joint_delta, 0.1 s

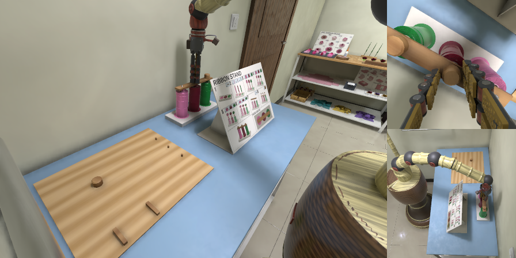R joints 24 52 12 46 0 69 -50, 763 -327 976, -1 0 -100, -44 90 1, 38. Torso joints 240. Base. Camera 288 416 1262, 44 -70 -55, -83 -56 5

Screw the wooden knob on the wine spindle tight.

R500496502504502495184500 B500500500
